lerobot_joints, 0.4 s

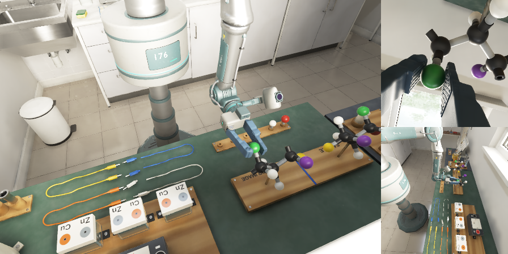R joints -13 80 105 22 -89 2, 679 53 182, 98 -16 -10, 16 99 0, 27. Torso joints 408. Base. Camera 914 -285 683, -61 31 -73, 49 87 -4
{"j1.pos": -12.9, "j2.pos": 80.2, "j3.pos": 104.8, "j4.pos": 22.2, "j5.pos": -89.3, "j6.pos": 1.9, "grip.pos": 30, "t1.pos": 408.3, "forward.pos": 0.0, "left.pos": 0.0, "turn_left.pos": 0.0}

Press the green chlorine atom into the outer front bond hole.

{"j1.pos": -12.8, "j2.pos": 80.4, "j3.pos": 105.4, "j4.pos": 21.5, "j5.pos": -90.4, "j6.pos": 2.7, "grip.pos": 49, "t1.pos": 408.5, "forward.pos": -0.1, "left.pos": 0.0, "turn_left.pos": 0.0}
